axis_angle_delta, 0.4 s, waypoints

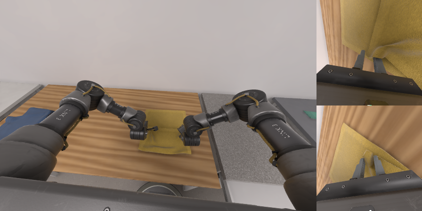R 502 -136 159, 62 0 -79, -57 -68 -45, 26. L 510 130 159, 62 -2 -79, -79 2 -62, 26. Base. Head 5 48. Camera 129 7 828, 67 6 -74, 9 -100 0

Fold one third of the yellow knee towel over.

right position: -0.9 0.0 1.0; gripper: 2.9
left position: -0.9 0.0 1.0; rotation: 0.30 -0.91 0.29 0.1; gripper: 2.9
base: 0.0 0.0 0.0
head: 0.1 0.0
